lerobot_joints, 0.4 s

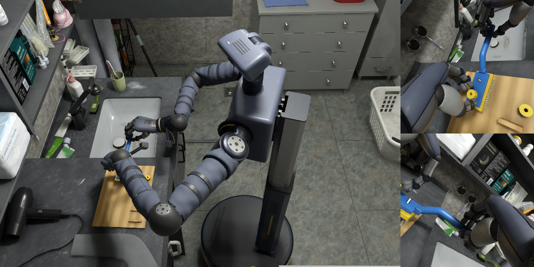R joints 60 9 -86 111 -15 -86 78, 518 116 1098, 63 14 -77, 73 23 64, 9, tips 16 34 125, 22 59 125, 4 57 125, -12 55 122, -28 56 109. L joints 115 73 -123 118 85 -43 13, 493 276 1093, 0 0 -100, -83 55 0, 23, tips 15 -28 124, 24 -66 126, 7 -66 126, -10 -40 66, -21 -39 59. Torso joints 806. Base. Camera -105 979 2323, 22 -60 -77, -95 -30 -3
{"right_j1.pos": 59.7, "right_j2.pos": 9.0, "right_j3.pos": -86.4, "right_j4.pos": 111.3, "right_j5.pos": -14.9, "right_j6.pos": -86.3, "right_j7.pos": 77.7, "right_grip.pos": 9, "right_thumb_x.pos": 15.8, "right_thumb_y.pos": 34.2, "right_thumb_z.pos": 124.5, "right_index_x.pos": 21.6, "right_index_y.pos": 58.6, "right_index_z.pos": 124.9, "right_middle_x.pos": 4.3, "right_middle_y.pos": 57.5, "right_middle_z.pos": 124.9, "right_ring_x.pos": -12.3, "right_ring_y.pos": 55.2, "right_ring_z.pos": 121.6, "right_little_x.pos": -27.5, "right_little_y.pos": 55.6, "right_little_z.pos": 109.4, "left_j1.pos": 115.4, "left_j2.pos": 73.2, "left_j3.pos": -122.8, "left_j4.pos": 117.6, "left_j5.pos": 85.2, "left_j6.pos": -43.0, "left_j7.pos": 12.5, "left_grip.pos": 24, "left_thumb_x.pos": 14.8, "left_thumb_y.pos": -27.8, "left_thumb_z.pos": 124.1, "left_index_x.pos": 24.2, "left_index_y.pos": -65.9, "left_index_z.pos": 125.6, "left_middle_x.pos": 6.6, "left_middle_y.pos": -66.3, "left_middle_z.pos": 125.6, "left_ring_x.pos": -9.9, "left_ring_y.pos": -40.5, "left_ring_z.pos": 66.2, "left_little_x.pos": -21.4, "left_little_y.pos": -39.0, "left_little_z.pos": 59.4, "t1.pos": 806.2, "forward.pos": 0.0, "left.pos": 0.0, "turn_left.pos": 0.0}

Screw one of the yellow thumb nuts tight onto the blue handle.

{"right_j1.pos": 59.7, "right_j2.pos": 9.0, "right_j3.pos": -86.4, "right_j4.pos": 111.3, "right_j5.pos": -14.9, "right_j6.pos": -86.2, "right_j7.pos": 77.7, "right_grip.pos": 0, "right_thumb_x.pos": 16.4, "right_thumb_y.pos": 51.1, "right_thumb_z.pos": 118.6, "right_index_x.pos": 21.2, "right_index_y.pos": 50.1, "right_index_z.pos": 122.0, "right_middle_x.pos": 4.5, "right_middle_y.pos": 51.3, "right_middle_z.pos": 122.3, "right_ring_x.pos": -12.6, "right_ring_y.pos": 53.9, "right_ring_z.pos": 120.7, "right_little_x.pos": -27.5, "right_little_y.pos": 55.5, "right_little_z.pos": 109.4, "left_j1.pos": 96.6, "left_j2.pos": 69.5, "left_j3.pos": -101.5, "left_j4.pos": 126.2, "left_j5.pos": 54.6, "left_j6.pos": -69.0, "left_j7.pos": 70.0, "left_grip.pos": 24, "left_thumb_x.pos": 15.1, "left_thumb_y.pos": -28.5, "left_thumb_z.pos": 124.1, "left_index_x.pos": 24.2, "left_index_y.pos": -65.9, "left_index_z.pos": 125.6, "left_middle_x.pos": 6.6, "left_middle_y.pos": -66.2, "left_middle_z.pos": 125.7, "left_ring_x.pos": -9.9, "left_ring_y.pos": -40.5, "left_ring_z.pos": 66.2, "left_little_x.pos": -21.5, "left_little_y.pos": -39.3, "left_little_z.pos": 58.9, "t1.pos": 806.3, "forward.pos": 0.0, "left.pos": 0.0, "turn_left.pos": 0.0}
